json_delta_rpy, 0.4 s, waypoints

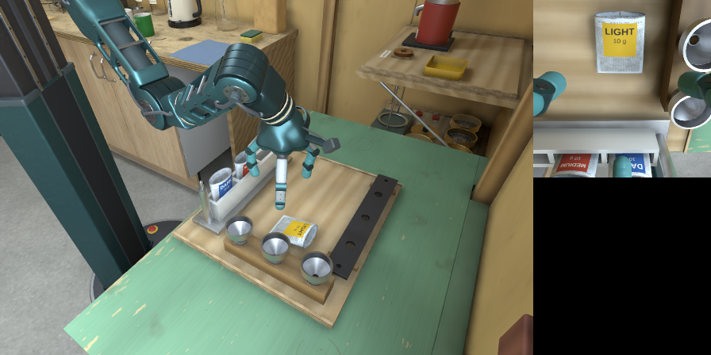R 509 -284 150, -4 1 -100, -88 -48 3, 103, tips 0 -60 152, 52 30 153, -52 30 153. Base. Camera 505 -757 560, -4 76 -64, 100 2 -3

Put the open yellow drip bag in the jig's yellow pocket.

{"arm": {"position": {"x": 35.2, "y": -21.1, "z": -73.6}, "rotation": {"roll": 3.8, "pitch": 4.7, "yaw": 0.1}, "thumb": {"thumb_x": 0.0, "thumb_y": -0.2, "thumb_z": 0.0}, "index": {"index_x": 1.1, "index_y": 0.7, "index_z": -0.1}, "middle": {"middle_x": -0.1, "middle_y": 0.5, "middle_z": 0.0}}, "base": {"forward": -0.1, "left": 0.0, "turn_left": 0.0}}
